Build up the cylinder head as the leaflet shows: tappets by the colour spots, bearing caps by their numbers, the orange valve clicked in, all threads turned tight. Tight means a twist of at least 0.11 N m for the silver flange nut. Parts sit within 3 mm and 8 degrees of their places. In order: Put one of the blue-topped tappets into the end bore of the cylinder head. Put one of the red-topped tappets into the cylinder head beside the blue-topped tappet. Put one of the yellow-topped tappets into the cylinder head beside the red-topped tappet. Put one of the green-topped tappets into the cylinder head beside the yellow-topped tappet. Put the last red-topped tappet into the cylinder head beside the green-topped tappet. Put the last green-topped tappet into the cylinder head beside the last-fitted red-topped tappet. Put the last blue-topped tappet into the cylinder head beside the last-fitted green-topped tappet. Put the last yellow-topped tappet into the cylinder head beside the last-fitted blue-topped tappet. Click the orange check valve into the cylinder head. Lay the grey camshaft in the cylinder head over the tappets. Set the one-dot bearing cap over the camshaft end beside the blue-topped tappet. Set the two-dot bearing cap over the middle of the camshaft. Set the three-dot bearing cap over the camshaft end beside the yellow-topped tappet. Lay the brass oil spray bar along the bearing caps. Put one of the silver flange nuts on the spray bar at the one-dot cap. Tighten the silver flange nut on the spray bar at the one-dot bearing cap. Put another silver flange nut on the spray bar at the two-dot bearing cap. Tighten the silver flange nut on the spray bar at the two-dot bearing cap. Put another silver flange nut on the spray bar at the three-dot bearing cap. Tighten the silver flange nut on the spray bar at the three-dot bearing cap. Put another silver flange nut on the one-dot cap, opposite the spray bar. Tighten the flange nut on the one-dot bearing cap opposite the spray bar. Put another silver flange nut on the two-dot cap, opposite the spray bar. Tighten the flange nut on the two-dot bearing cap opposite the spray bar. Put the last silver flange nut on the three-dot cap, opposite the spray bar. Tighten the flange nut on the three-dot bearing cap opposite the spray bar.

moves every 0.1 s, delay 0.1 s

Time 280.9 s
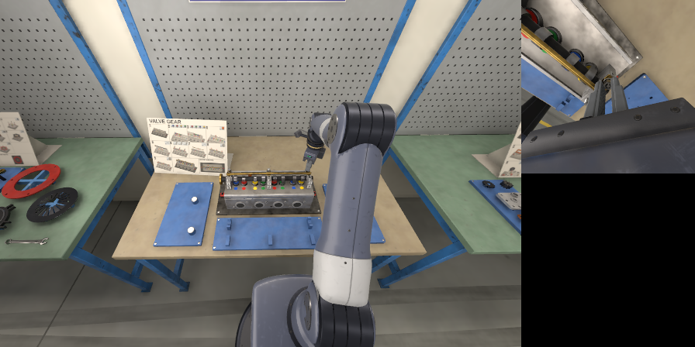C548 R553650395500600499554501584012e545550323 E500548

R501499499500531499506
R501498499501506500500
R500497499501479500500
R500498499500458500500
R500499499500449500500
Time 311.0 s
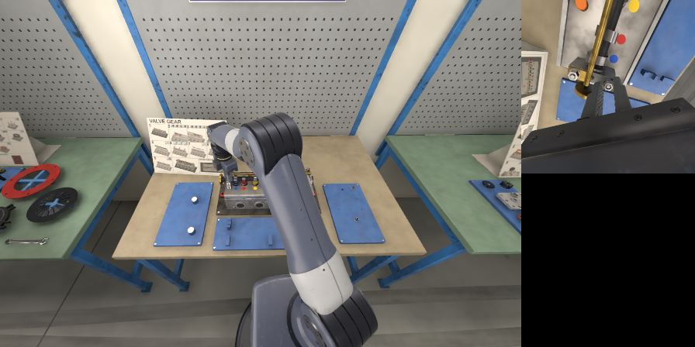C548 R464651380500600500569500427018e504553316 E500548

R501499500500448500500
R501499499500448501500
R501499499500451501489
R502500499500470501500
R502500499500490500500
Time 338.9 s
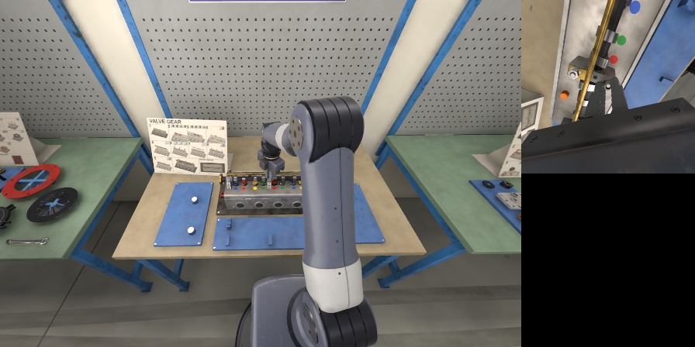C548 R509651381500600500563500423012e525543314 E500548

hold
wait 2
R501500499500508500500
R501500499500519500500
R501500499500533499500
R501500499500545499500
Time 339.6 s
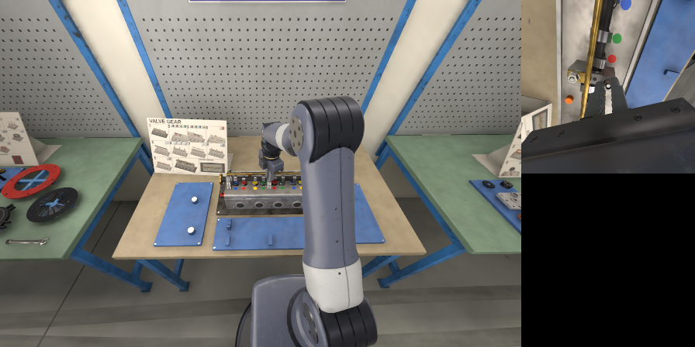C548 R509651381500600500546500411012e526543314 E500548

R501500499500550500500
R501500499500552500500
R501500499500552499500
R501500500500551499500
R501500500500551499500
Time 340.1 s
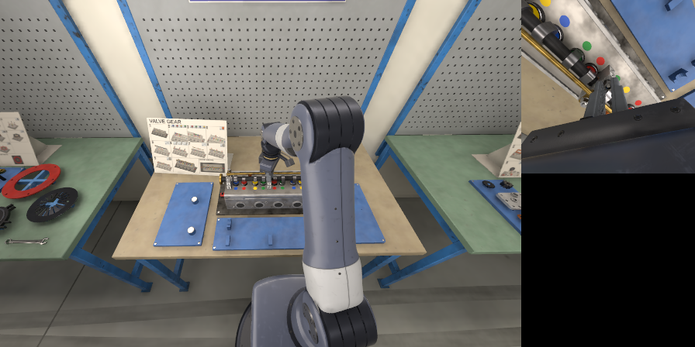C548 R509651381500600500453500411012e525543314 E500548

R501500500500552500500
R501500500500552500500
R501500500500552499500
R502500501500552499500
R502500501500552499500
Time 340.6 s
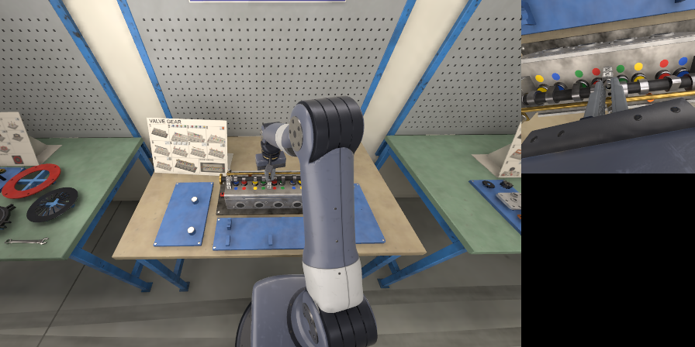C548 R508651381500600499400500490012e525543314 E500548

R502500501501552499500
R502500501501552499500
R503500501500552499500
R503500500500552499500
R503500500500552499500
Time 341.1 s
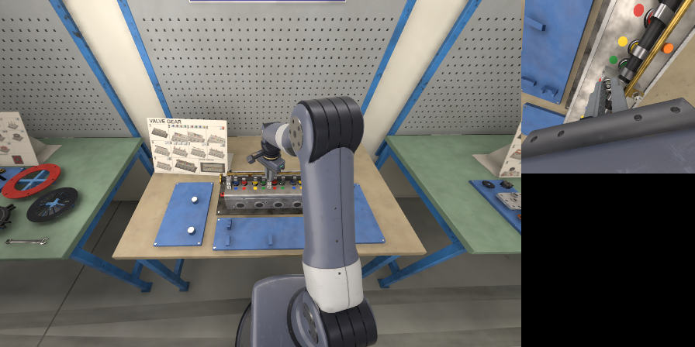C548 R508651381499600499438500578012e526543314 E500548

R503500500500552499500
R503500500500551498500
R503500500500552498500
R503500499500552499500
R503500499500548499510
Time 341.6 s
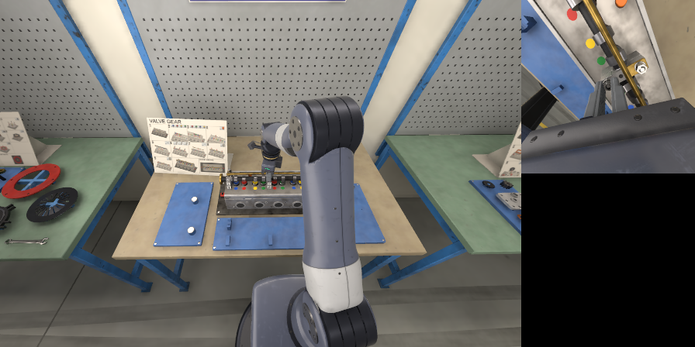C548 R508651381499600500531500595012e526543314 E500548

R503499499500530499506
R502498499500507500500
R501498499500479500500
R501499499500457500500
R501500499500449500500
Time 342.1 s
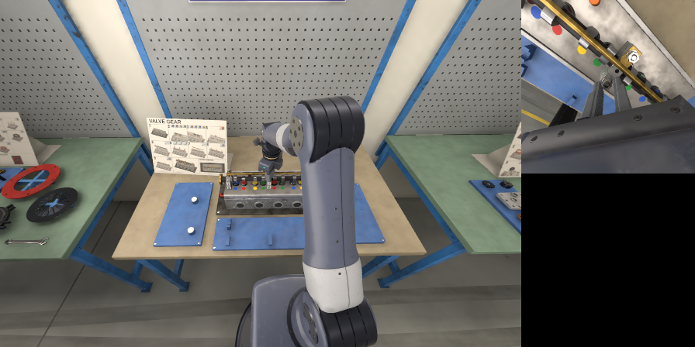C548 R509651381500600500543500590018e526543314 E500548

R501500499500447501500
R500499499500447501500
R501499499500448501500
R501499500500447500500
R501499500500447500500
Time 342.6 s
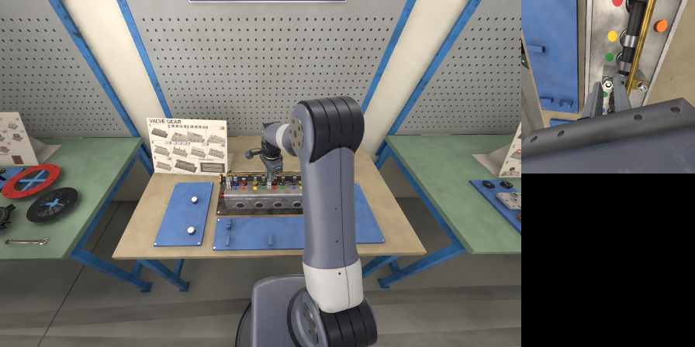C548 R509651381500600499447500585018e526543314 E500548

R500499499500448501500
R500500499500448501500
R501500499500448501500
R501499499500447501500
R501499499500447501500
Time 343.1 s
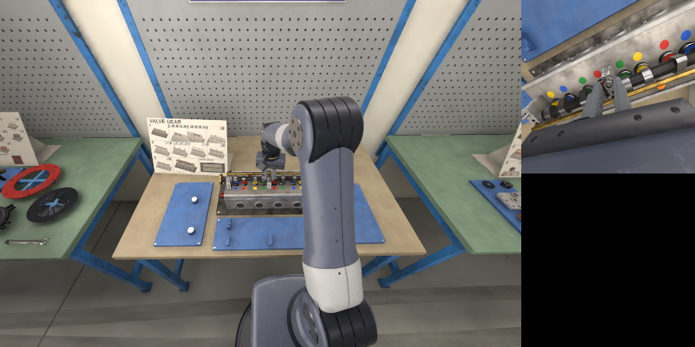C548 R509651381500600499400500501018e525543314 E500548

R501499499501447500500
R501499499501447500500
R501499499500447500500
R501500499500447501500
R500500499500447501500
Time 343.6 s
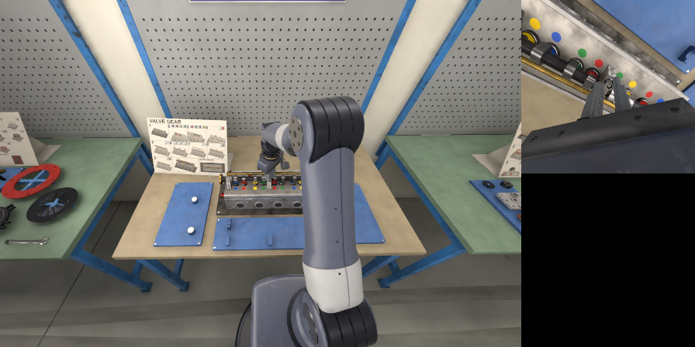C548 R509651381500600500446500416018e525543314 E500548

R501499499500447500500
R501499499500447500500
R500499499500448501500
R500499499500447501500
R501499499500447500500
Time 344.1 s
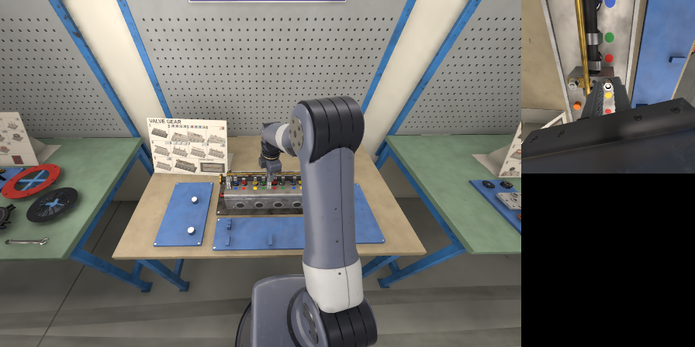C548 R509651381500600500542500409018e525543314 E500548

R501500499501447500500
R501500500501447501500
R501499499500451501500
R501499499500470500500
R501499499500489500500
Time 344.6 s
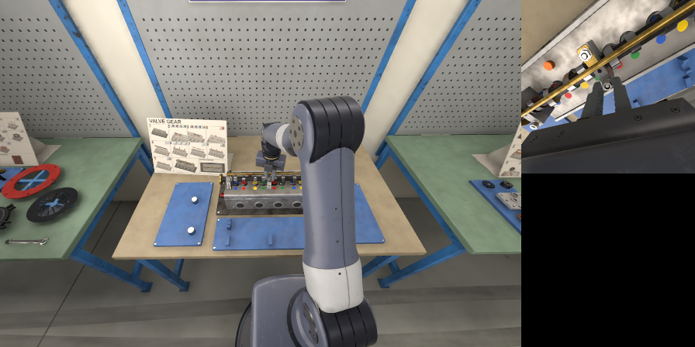C548 R509651381500600500598500480018e526543314 E500548

hold
R501499499500501500489
hold
R501500499500500500500
hold
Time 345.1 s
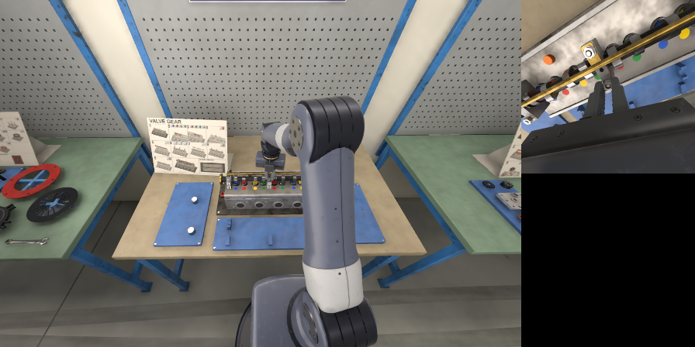C548 R509651381500600500599500484013e526543314 E500548

hold
hold
R502500499500523500500
R502500499500545500500
R502500499500552499500
R502500499500553499500
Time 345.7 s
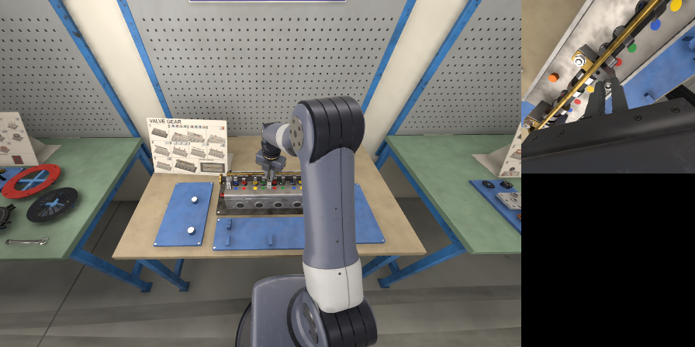C548 R509651381499600500583501444012e526543314 E500548

R502500499500553499500
R502500499500553499500
R502500499500553499500
R502500499500553500500
R502500499500553500500
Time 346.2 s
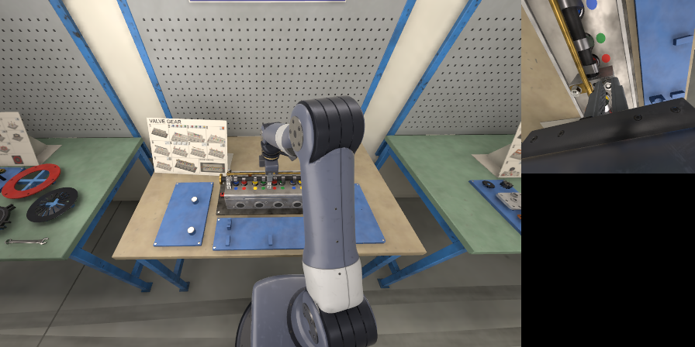C548 R509651381500600501497501400012e526543314 E500548

R502500499499552499500
R502500500499553499500
R502500500500552499500
R502500500500553499500
R502500500500553499500
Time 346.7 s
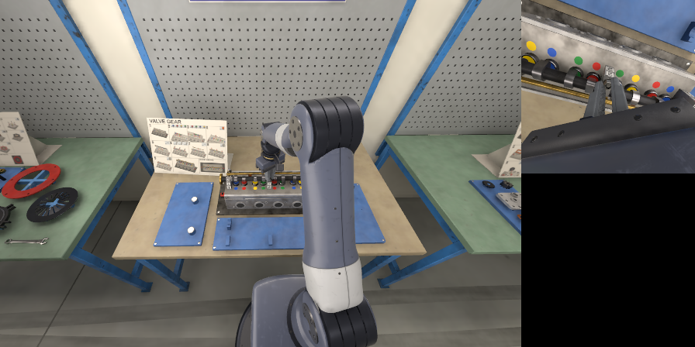C548 R509651381500600500414500449012e525543314 E500548

R502500500501553499500
R502500500501553499500
R502500500500552499500
R502500500500552499500
R502500500500552499500
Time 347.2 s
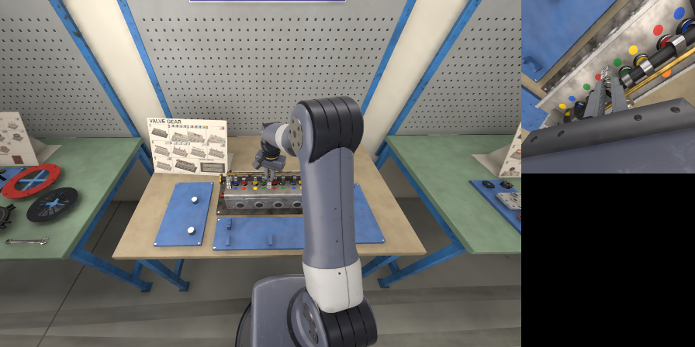C548 R508651381500600499411500546012e525543314 E500548

R503500500500553499500
R503500500500553499500
R503500500500552499500
R503500500500552499500
R503500499500553499500
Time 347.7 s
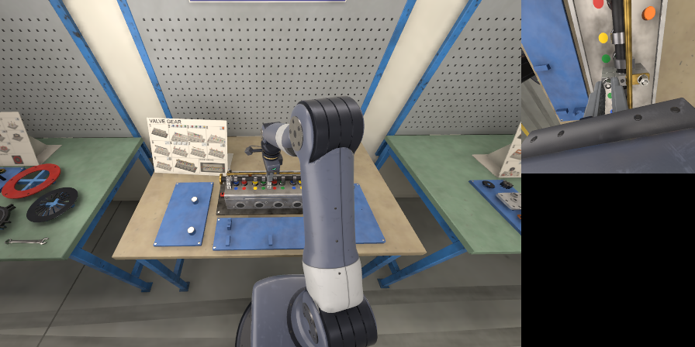C548 R508651381499600500491500600012e526543314 E500548

R503500499500552499500
R503500499500549499510
R503499499500531499506
R502498499500506499500
R501498499500479499500
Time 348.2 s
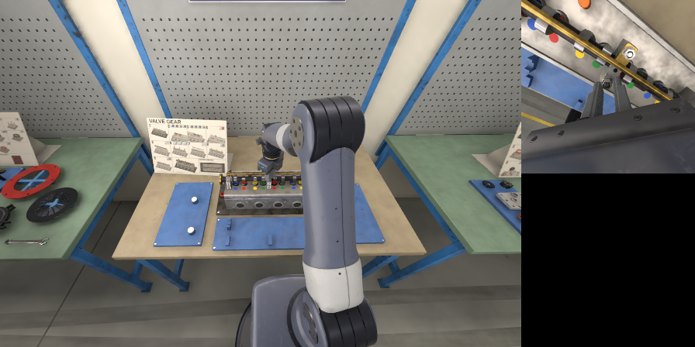C548 R509651381499600500563500578018e526543314 E500548

R500499499500458500500
R500500499500449501500
R501499499500447501500
R501499499500447500500
R501499500500447500500
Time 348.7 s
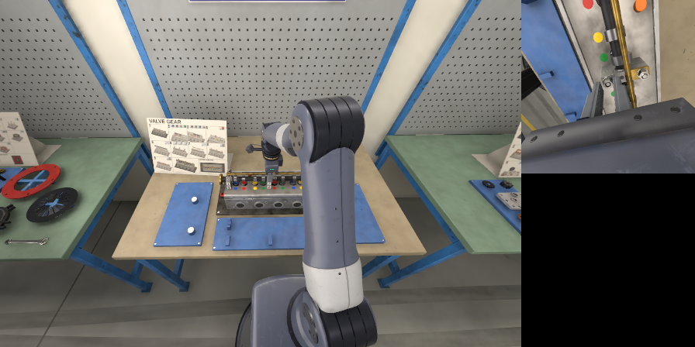C548 R509651381500600500485500599018e526543314 E500548

R500500500500448501500
R501500499500448501500
R501499499500447501500
R501499499500448501500
R501499499500447500500
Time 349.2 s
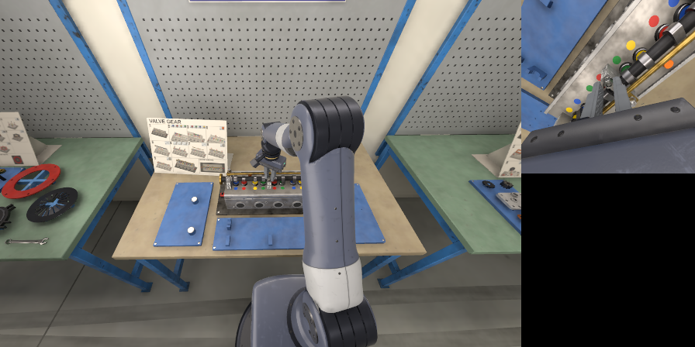C548 R509651381500600500408500540018e526543314 E500548

R501499499500447500500
R500499499500447501500
R500500499500448501500
R501500499500447501500
R501499499500447500500
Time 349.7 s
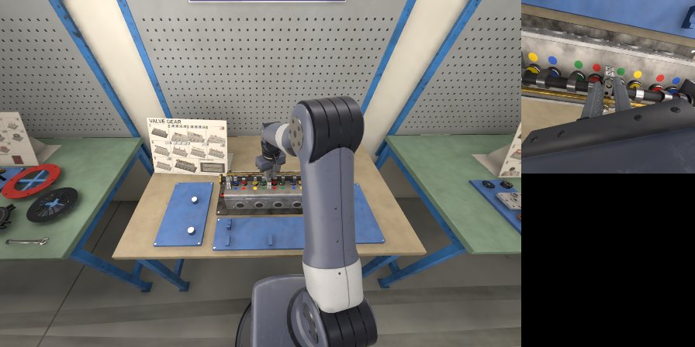C548 R509651381500600500417500444018e525543314 E500548

R501499500501447500500
R500499500501448501500
R501499499500448501500
R501499499500447500500
R501499499500447500500
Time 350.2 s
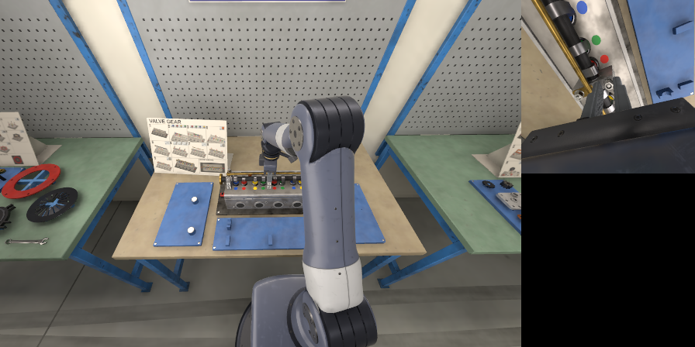C548 R509651381500600500503500400018e525543314 E500548

R500500499500448501500
R500500499500448501500
R501499499500447501500
R501499499500447500500
R501499499501450500489
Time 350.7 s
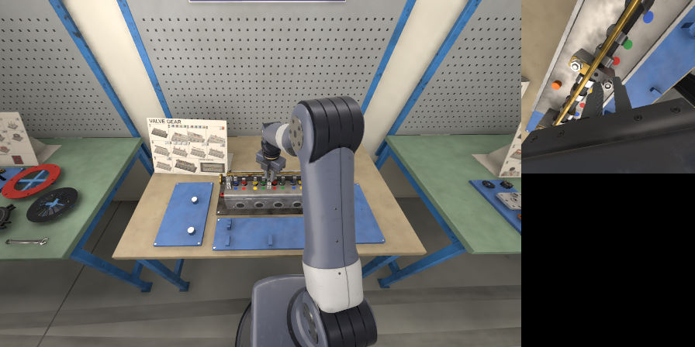C548 R509651381500600500586500449018e526543314 E500548

R500500499500469501500
R502500498500490500500
hold
hold
R502501499500523500495
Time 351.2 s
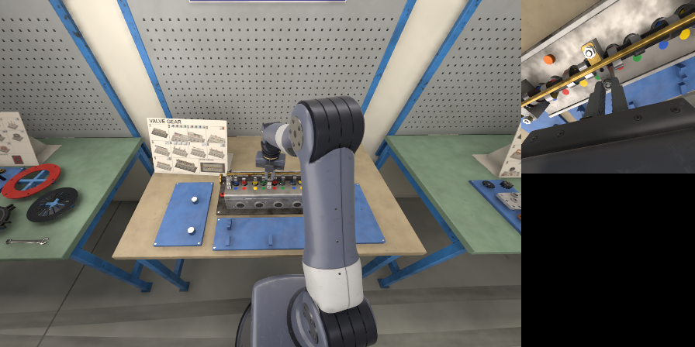C548 R509651381500600501599500484012e526543314 E500548

R502501499500545500500
R502501499499553500500
R502501499499554499500
R502501499500555499500
R502501499500554499500
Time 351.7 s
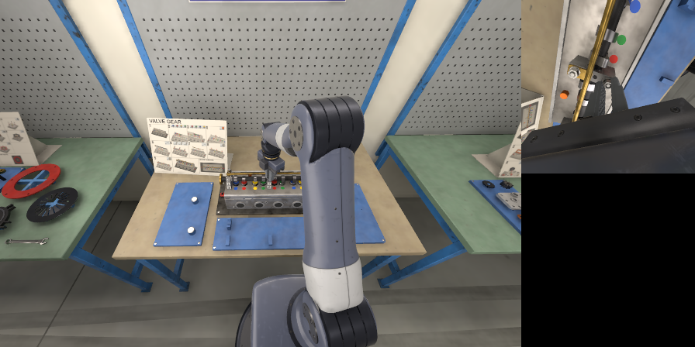C548 R509651381500600500555500416012e526543314 E500548

R502501499500553499500
R502501499500553499500
R502501499500554499500
R502501499500554500500
R502501500500553500500
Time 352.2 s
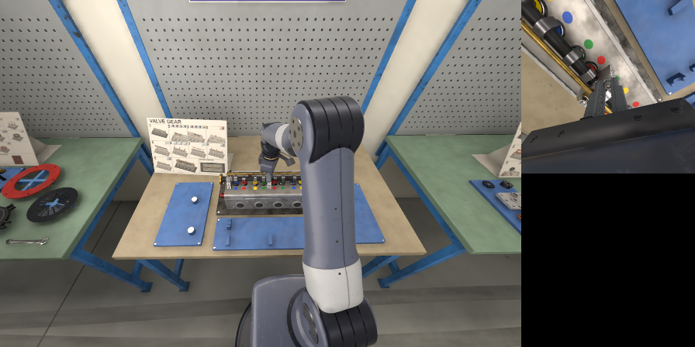C548 R509651381500600500459500409012e525543314 E500548

R502501500499553499500
R502501500499555499500
R502501500500555499500
R502501500501554499500
R502500500501553499500
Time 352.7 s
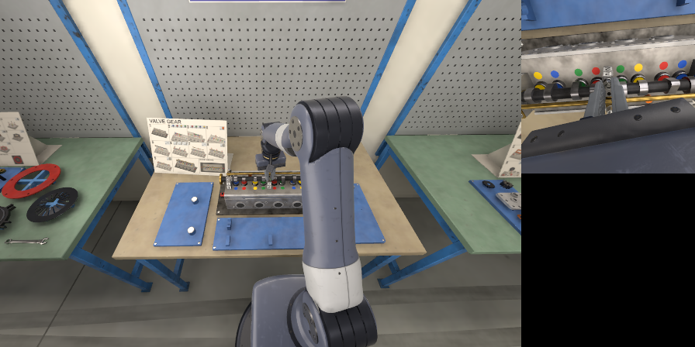C548 R508651381500600499401500486012e525543314 E500548

R502500500500554499500
R502500500500554499500
R502500500500554499500
R503500500500555499500
R503501500500554499500
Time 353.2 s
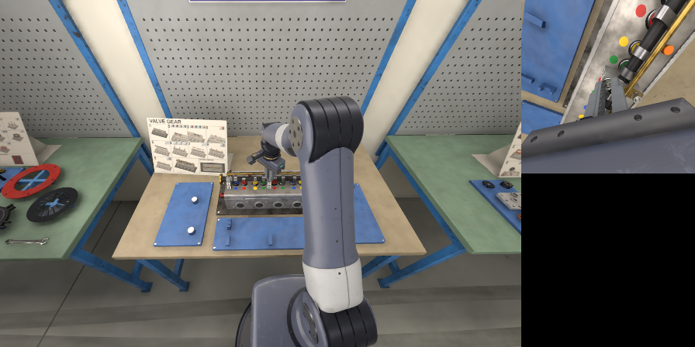C548 R508651381500600499436500576012e525543314 E500548

R503501500500553499500
R503501500500554499500
R503501499500554499500
R503500499500554499500
R503500499500550499510
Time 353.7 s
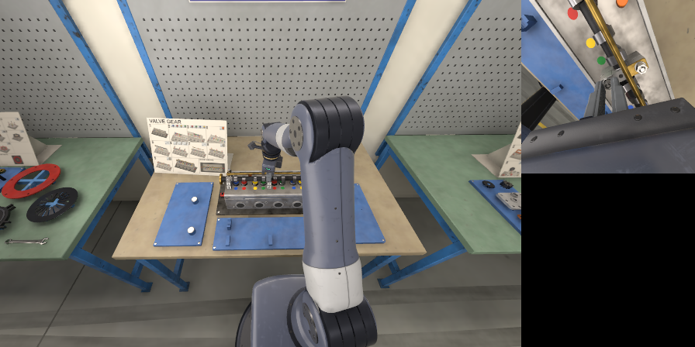C548 R508651381499600500530500596012e526543314 E500548

R503500499500532499506
R502499499500507499500
R501499499500480499500
R501499499500458500500
R501499499500449501500
